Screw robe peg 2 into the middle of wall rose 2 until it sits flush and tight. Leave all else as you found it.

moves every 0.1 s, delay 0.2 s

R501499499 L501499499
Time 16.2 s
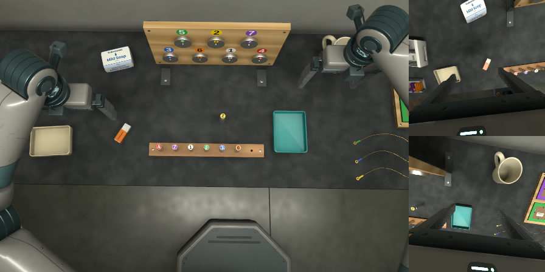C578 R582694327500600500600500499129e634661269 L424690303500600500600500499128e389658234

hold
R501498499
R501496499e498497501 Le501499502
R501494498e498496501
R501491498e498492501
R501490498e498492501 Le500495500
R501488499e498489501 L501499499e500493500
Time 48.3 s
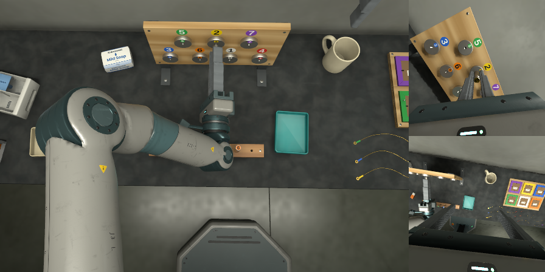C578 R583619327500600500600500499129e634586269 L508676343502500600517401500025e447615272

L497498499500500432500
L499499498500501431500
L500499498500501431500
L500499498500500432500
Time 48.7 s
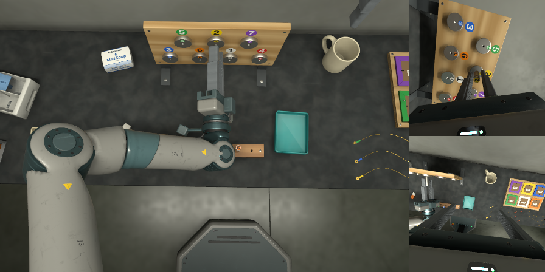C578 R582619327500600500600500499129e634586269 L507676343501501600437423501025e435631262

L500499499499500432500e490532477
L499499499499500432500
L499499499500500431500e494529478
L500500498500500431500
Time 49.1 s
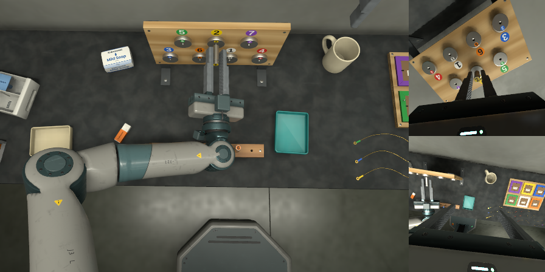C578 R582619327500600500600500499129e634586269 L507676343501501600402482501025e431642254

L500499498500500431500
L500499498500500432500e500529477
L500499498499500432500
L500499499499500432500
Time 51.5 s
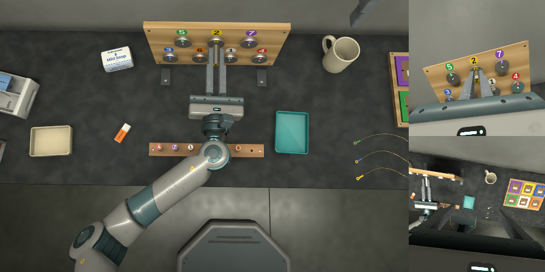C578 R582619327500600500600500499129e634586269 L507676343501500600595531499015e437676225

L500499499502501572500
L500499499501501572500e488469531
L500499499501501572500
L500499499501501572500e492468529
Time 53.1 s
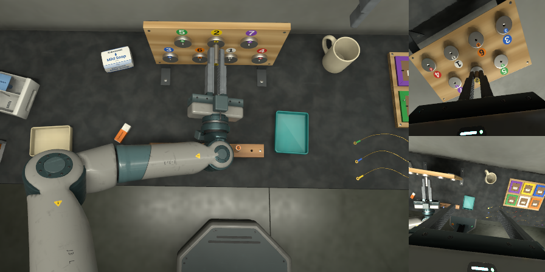C578 R582619327500600500600500499129e634586269 L507676343501499600413450501015e433635259

L500498499501499571500
L500498499501499571500e528464523
L501499499501499569500
L500499499501499563500
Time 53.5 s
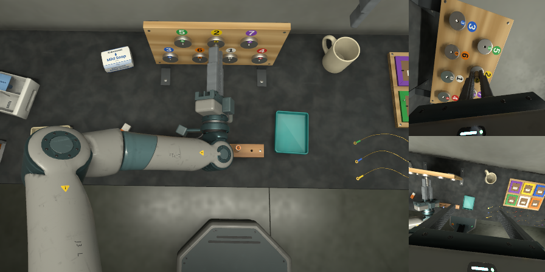C578 R582619327500600500600500499129e634586269 L507676343502500600478402500015e440623267

L500499499501499544500
hold
L500499499500500508500
hold
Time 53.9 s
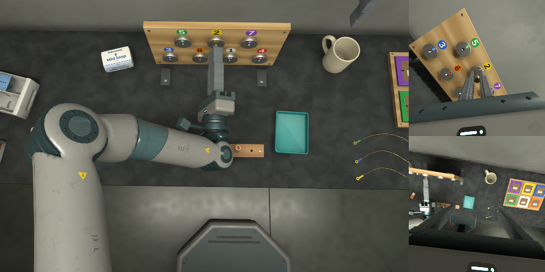C578 R582619327500600500600500499129e634586269 L507676343502500600545411499015e447614272

hold
hold
L500499499500500479510
L500499499499500457500
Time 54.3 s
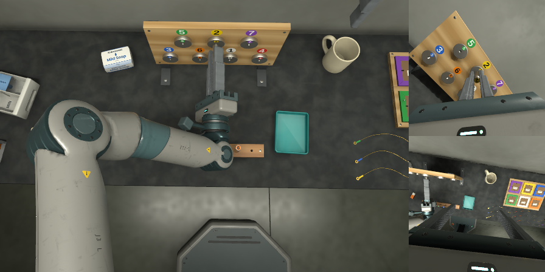C578 R582619327500600500600500499129e634586269 L507676343502500600546411499015e447614272

L500499499499500439500e475532483
L499499498499500432500
L499499498499500430500
L499499498499500429500e479536478
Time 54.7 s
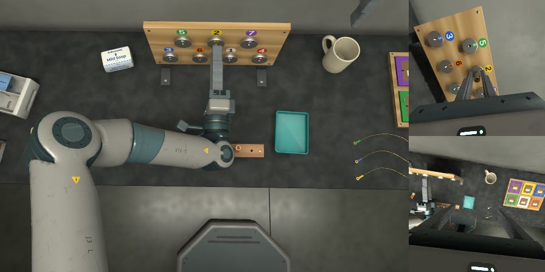C578 R582619327500600500600500499129e634586269 L507676343501500600490400501025e440623267

L500498499500500429500
L500498499500500429500
L500499499500500429500e488534477
L500499499500500429500
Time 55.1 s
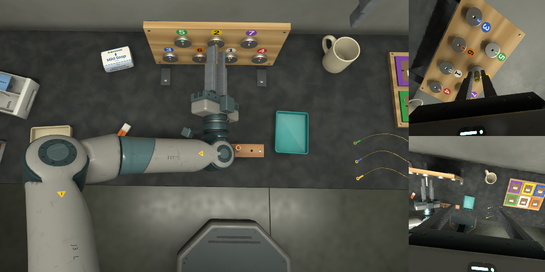C578 R582619327500600500600500499129e634586269 L507676343501501600420440501025e433635259

L500499498500500429500
L500499498499500429500e494532476
L500499498499500429500
L500498499500500429500e499529477
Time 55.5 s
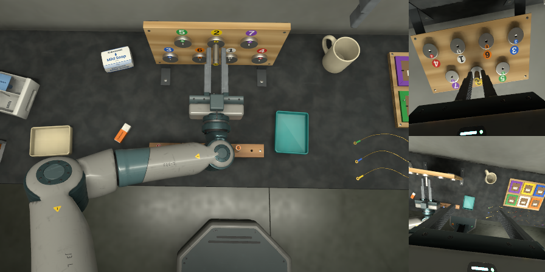C578 R582619327500600500600500499129e634586269 L507676343501501600404529501025e430646251

L499499499500500429500
L499499499500500428500e503529477
L500499498499500428500
L500499498499500429500
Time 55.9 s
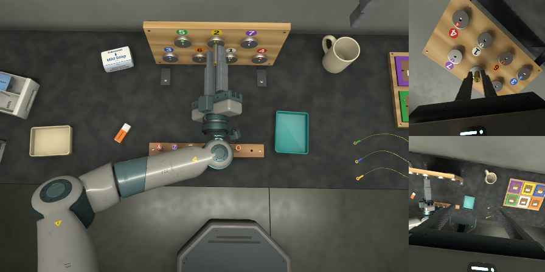C578 R582619327500600500600500499129e634586269 L507676343501501600448585500025e430656243

L500499498499500429500e509528475
L500499499499500429500
L500498499499500429500e513527476
L500499499499500429500e516528475
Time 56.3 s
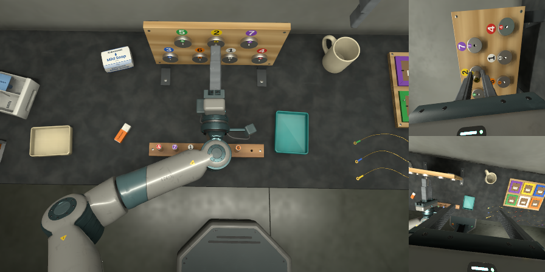C578 R582619327500600500600500499129e634586269 L507676343502501600528596499025e432666234

L500499498499500429500
L500499498499499428500e521527473
L500499498499499429500
L500498499499499429500e526525474
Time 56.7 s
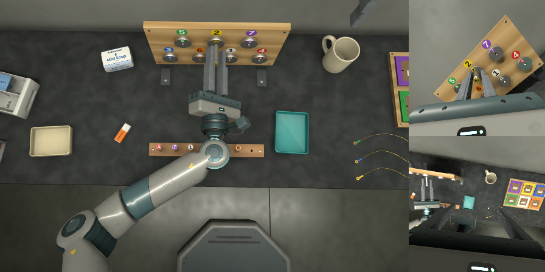C578 R582619327500600500600500499129e634586269 L507676343502501600594534498025e437676225

L500499499500500431500
L499499499500500440475e526521477
L500500498500500476500
L500498498501500518500e492492511
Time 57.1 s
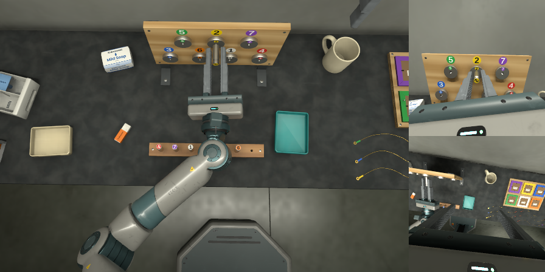C578 R582619327500600500600500499129e634586269 L507676343502500600594466499017e446684215

L500498498501500551500
L500498498502500566500e474474530
L500498498502500570500
L500498498502500572500e478471532
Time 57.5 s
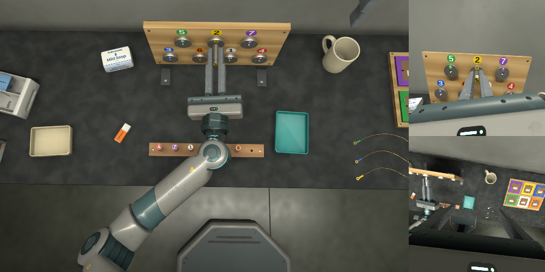C578 R582619327500600500600500499129e634586269 L507676343501500600599510499015e442681220

L500498499502500571500
L500498499502501571500e483470531
L501498499501501571500
L501498498501501571500e488470530
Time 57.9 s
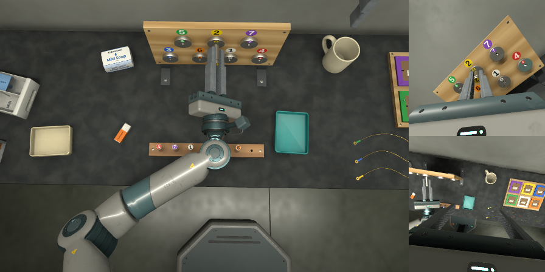C578 R582619327500600500600500499129e634586269 L507676343501500600567574499015e435671229

L501499498501501571500
L501499498501501571500e493469528
L501499498501501571500
L501499498501501571500e497468527
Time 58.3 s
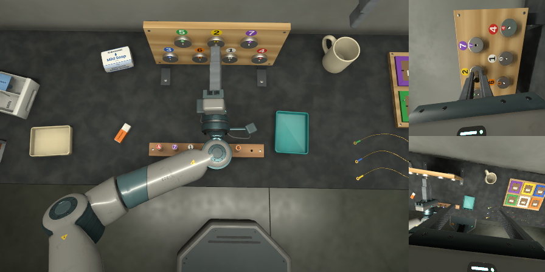C578 R582619327500600500600500499129e634586269 L507676343501500600481598500015e431662238

L501499498501501570500
L501499498501501570500e501468527
L501499498501500571500
L500499498501500571500
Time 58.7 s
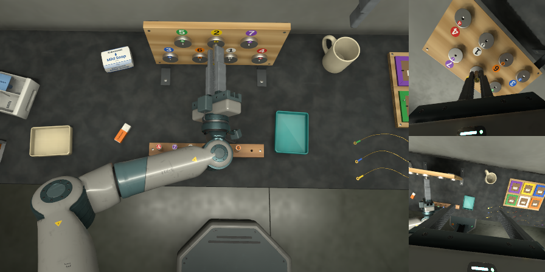C578 R582619327500600500600500499129e634586269 L507676343501500600421561501015e430652247

L500499498501500571500e507468526
L500499498501500571500
L500499498501500571500
L500499498501500571500e514466524
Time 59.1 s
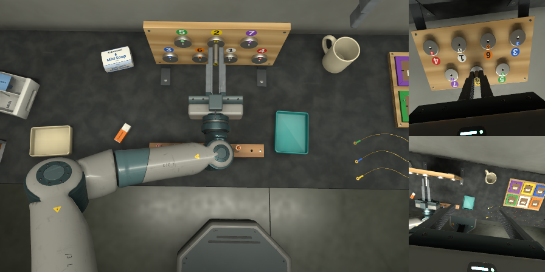C578 R582619327500600500600500499129e634586269 L507676343501499600401483501015e431641255

L500499498501500570500
L500499498501500570500
L500499498501500570500e523465523
R500499498 L500499498501499570500
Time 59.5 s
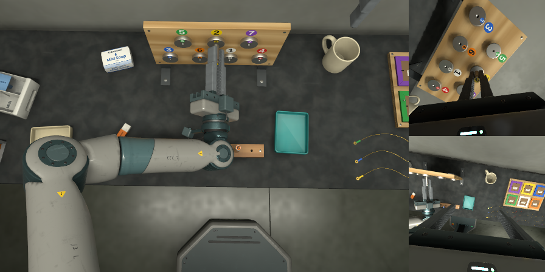C578 R582619327500600500600500499129e634586269 L507676343502500600446416500015e436630263

L500499498501499569500
L499499499501499563500
L499499499501499544500
hold
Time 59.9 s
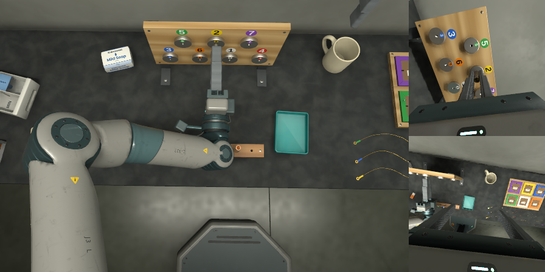C578 R582619327500600500600500499129e634586269 L507676343502500600522403500015e444618270

hold
hold
L499498498500500500500
hold
